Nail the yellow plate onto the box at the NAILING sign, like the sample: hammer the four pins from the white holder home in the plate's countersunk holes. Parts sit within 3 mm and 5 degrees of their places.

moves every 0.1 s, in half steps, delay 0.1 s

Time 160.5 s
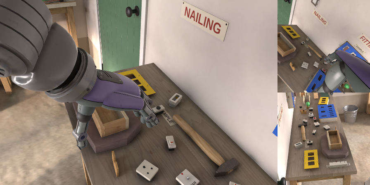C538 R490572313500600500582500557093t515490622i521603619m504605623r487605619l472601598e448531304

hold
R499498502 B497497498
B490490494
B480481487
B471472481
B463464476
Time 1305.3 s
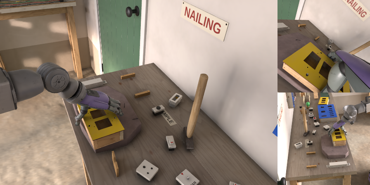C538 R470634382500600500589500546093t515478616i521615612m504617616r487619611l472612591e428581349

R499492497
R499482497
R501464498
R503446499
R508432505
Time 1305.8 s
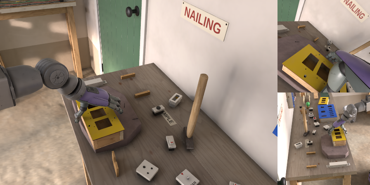C538 R470629382500600500589500546093t515478616i521615612m504617616r487617612l472612591e428578349

R520426513
R533426522
R543428529
R546428532
R546428532
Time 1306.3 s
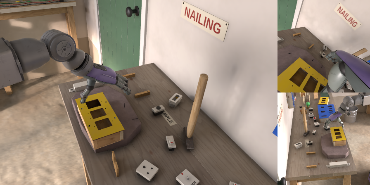C538 R477612387500600500589500546093t515478616i521615612m504617616r487617612l472612591e434564354

R538440525
R526458515
R514474507
R506488502
hold
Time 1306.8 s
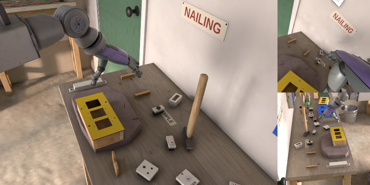C538 R484601392500600500589500546093t515478616i521615612m504617616r487617612l472612591e442553360

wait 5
Ri500499500m500499500
Rt500503502i498497502m500484504r500493503l500499501
Rt501506504i496493504m500455501r500467506l500484510
Rt498510506i495490506m501436487r501436494l503450511
Rt501509505i496491505m502438470r503427470l508430491
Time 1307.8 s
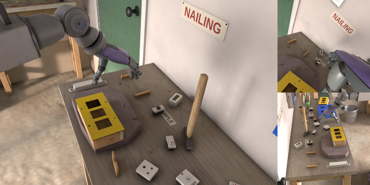C538 R485601392500600500589500546093t515482618i518611615m504587620r487597618l472603597e442553360

Rt500507503m502463471r504449466l509440472
Rl507468470
Rm501495492l503491484
Rr500497492l502497493
R500502500t500503500i500497501r500498493
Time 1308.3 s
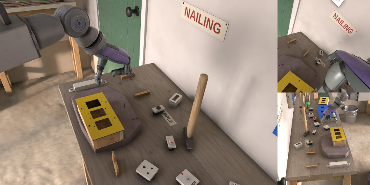C538 R484601392500600500589500546065t515490622i515603619m506537588r491533585l481534574e442553360

R502512504t500507500i500494502
R507528512t500510500i500491503
R510542518500502500500t500510499i500490502
R512552525t500510499i500490502
R512554525500502500500t500510500i500490502
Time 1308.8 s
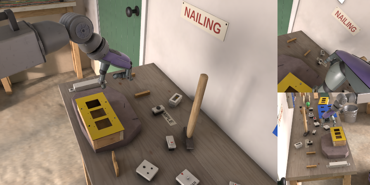C538 R486607396500600500589500545048t515502622i515593621m506536587r491532579l482532571e444557362

R512554525500502500500t500510500
R512554525501502498500t500508500i500493501
R512552522501502498500t500506500i500492500
R511550519t500505500i499490500
R507546514500502500500t500505500i500490500
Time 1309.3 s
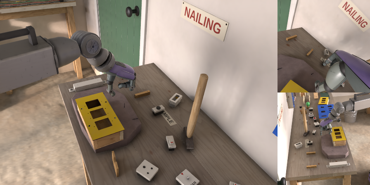C538 R489621402500600500590500544029t515514622i516580623m506536587r491532579l482532571e447569369

R504542508t500506500i500490500
R502534501t500506500i500490500
R499528497t500507500i500490499
R499518497t500507500i500494499
R499506497t500508500i501495499
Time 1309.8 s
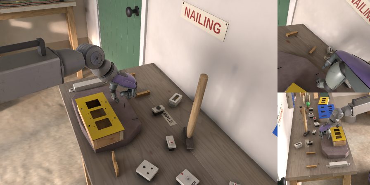C538 R490631404500600500590500543012t515523622i515564623m506536587r491532579l482532571e448578372

R499500497t500509500
Rt500505500i500502501
Rt500505500
Rt500504500
Ri500498500
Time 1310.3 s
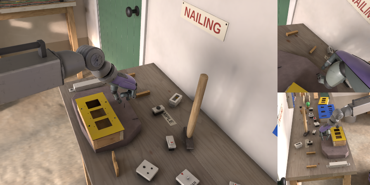C538 R490632404500600500590500543003t515532622i516564623m506536587r491532579l482532571e448579372

Ri500499500
Rt501507498i501492499m500500498r500499498l501500499
Rt499500500i500499500m499500500r500500499l501500500
Rt500502499i500497499r500500499
Rt500497500i500501500m500500501
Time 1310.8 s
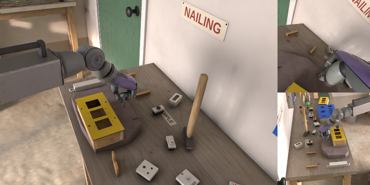C538 R490632404500600500590500543000t515537621i516560622m506536586r491531578l482532570e448579372

Rt500498500
hold
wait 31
R499502497
R498508499
R498512499
